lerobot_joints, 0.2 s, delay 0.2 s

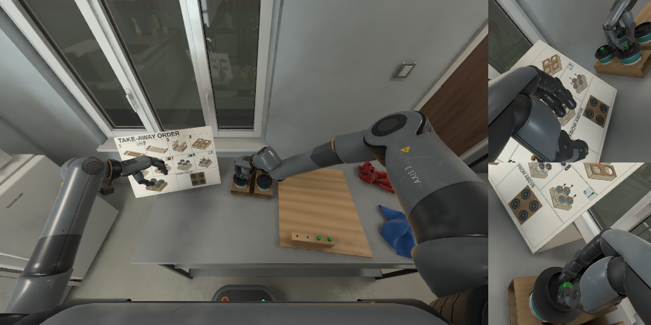R joints 85 37 -123 85 12 -9 102, 592 14 106, -1 8 -100, 73 68 4, 4, tips 16 36 124, 24 58 126, 6 56 124, -14 43 56. L joints -5 38 14 114 73 -72 -32, 508 341 204, 13 -21 -97, -77 60 -23, 44, tips 17 -17 124, 26 -77 124, 6 -77 124, -15 -77 121. Torso joints 811. Base. Head 0 49. Camera 128 0 724, 66 0 -75, 0 -100 0
{"right_j1.pos": 84.9, "right_j2.pos": 36.9, "right_j3.pos": -123.0, "right_j4.pos": 85.2, "right_j5.pos": 12.1, "right_j6.pos": -8.6, "right_j7.pos": 101.8, "right_grip.pos": 4, "right_thumb_x.pos": 16.0, "right_thumb_y.pos": 35.9, "right_thumb_z.pos": 124.0, "right_index_x.pos": 24.4, "right_index_y.pos": 57.6, "right_index_z.pos": 125.7, "right_middle_x.pos": 5.6, "right_middle_y.pos": 55.5, "right_middle_z.pos": 124.3, "right_ring_x.pos": -13.6, "right_ring_y.pos": 43.4, "right_ring_z.pos": 56.1, "left_j1.pos": -5.2, "left_j2.pos": 37.6, "left_j3.pos": 13.6, "left_j4.pos": 114.2, "left_j5.pos": 72.5, "left_j6.pos": -71.7, "left_j7.pos": -32.1, "left_grip.pos": 46, "left_thumb_x.pos": 16.7, "left_thumb_y.pos": -17.0, "left_thumb_z.pos": 123.6, "left_index_x.pos": 26.3, "left_index_y.pos": -77.2, "left_index_z.pos": 124.3, "left_middle_x.pos": 5.6, "left_middle_y.pos": -77.1, "left_middle_z.pos": 124.4, "left_ring_x.pos": -15.3, "left_ring_y.pos": -77.2, "left_ring_z.pos": 121.4, "t1.pos": 811.4, "forward.pos": 0.0, "left.pos": 0.0, "turn_left.pos": 0.0, "pan.pos": 0.0, "tilt.pos": 48.7}

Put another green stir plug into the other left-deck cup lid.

{"right_j1.pos": 85.0, "right_j2.pos": 37.1, "right_j3.pos": -123.0, "right_j4.pos": 85.5, "right_j5.pos": 12.0, "right_j6.pos": -8.7, "right_j7.pos": 101.8, "right_grip.pos": 6, "right_thumb_x.pos": 16.0, "right_thumb_y.pos": 34.5, "right_thumb_z.pos": 124.1, "right_index_x.pos": 24.4, "right_index_y.pos": 58.7, "right_index_z.pos": 125.8, "right_middle_x.pos": 5.6, "right_middle_y.pos": 56.6, "right_middle_z.pos": 124.3, "right_ring_x.pos": -13.4, "right_ring_y.pos": 42.8, "right_ring_z.pos": 56.3, "left_j1.pos": -5.2, "left_j2.pos": 37.6, "left_j3.pos": 13.6, "left_j4.pos": 114.2, "left_j5.pos": 72.6, "left_j6.pos": -71.7, "left_j7.pos": -32.1, "left_grip.pos": 46, "left_thumb_x.pos": 16.7, "left_thumb_y.pos": -17.2, "left_thumb_z.pos": 123.6, "left_index_x.pos": 26.6, "left_index_y.pos": -76.6, "left_index_z.pos": 124.3, "left_middle_x.pos": 5.6, "left_middle_y.pos": -76.6, "left_middle_z.pos": 124.4, "left_ring_x.pos": -15.5, "left_ring_y.pos": -76.8, "left_ring_z.pos": 121.3, "t1.pos": 811.4, "forward.pos": 0.0, "left.pos": 0.0, "turn_left.pos": 0.0, "pan.pos": 0.0, "tilt.pos": 48.7}
